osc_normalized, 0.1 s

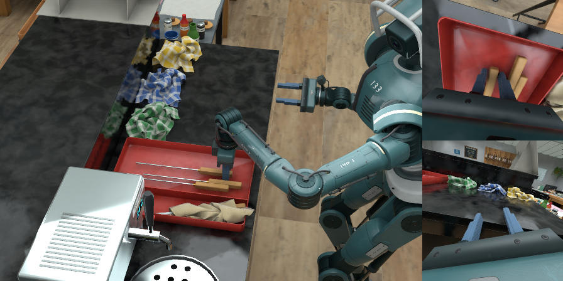R 393 -189 32, 100 1 -2, 2 -91 42, 47. L 523 212 17, 0 0 -100, 0 100 0, 26. Base. Camera 372 1545 1359, 11 -73 -67, -99 -16 1

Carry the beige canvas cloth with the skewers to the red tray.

[0.000, 0.000, 0.000, 0.000, 0.000, 0.000, 0.14, -0.003, 0.004, 0.049, 0.000, 0.000, 0.000, 0.41, 0.000, 0.000, 0.000]
